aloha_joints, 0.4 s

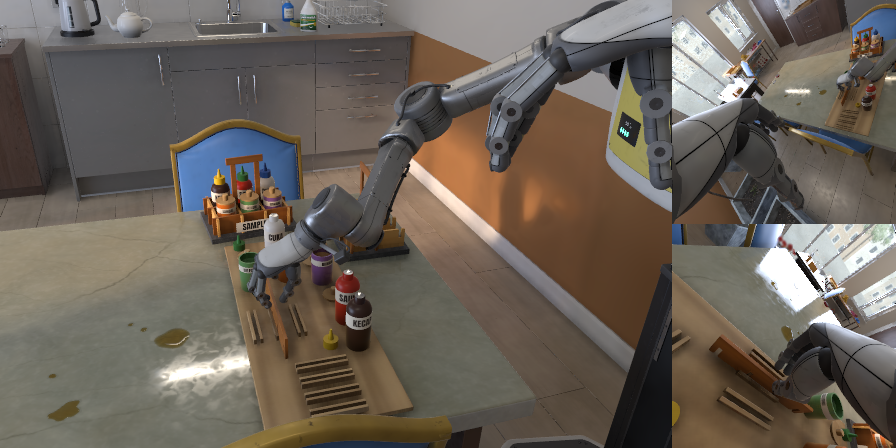R joints 54 34 -83 81 18 -56 71, 728 -140 81, 8 -20 -98, 98 19 4, 16, tips 16 34 135, 26 67 135, 7 67 135, -11 44 71. L joints 21 86 27 130 103 -93 26, 454 400 589, 0 0 -100, -91 42 0, 104, tips 9 10 133, 25 -112 135, 7 -113 135, -11 -113 131. Torso joints 836. Base. Camera 694 829 763, -8 -88 -47, -100 8 1
[0.364, 1.503, 0.465, 2.268, 1.805, -1.621, 0.445, 1.00, 0.009, 0.010, 0.133, 0.025, -0.112, 0.135, 0.007, -0.113, 0.135, -0.011, -0.113, 0.131, 0.945, 0.601, -1.456, 1.413, 0.322, -0.972, 1.241, 0.16, 0.016, 0.034, 0.135, 0.026, 0.067, 0.135, 0.007, 0.067, 0.135, -0.011, 0.044, 0.071, 0.836, 0.000, 0.000, 0.000]

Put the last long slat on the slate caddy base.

[0.365, 1.503, 0.465, 2.268, 1.805, -1.621, 0.446, 1.00, 0.009, 0.010, 0.133, 0.025, -0.112, 0.135, 0.007, -0.113, 0.135, -0.011, -0.113, 0.131, 0.930, 0.598, -1.451, 1.410, 0.288, -0.970, 1.264, 0.16, 0.016, 0.034, 0.135, 0.026, 0.068, 0.135, 0.007, 0.068, 0.135, -0.011, 0.043, 0.070, 0.836, 0.000, 0.000, 0.000]
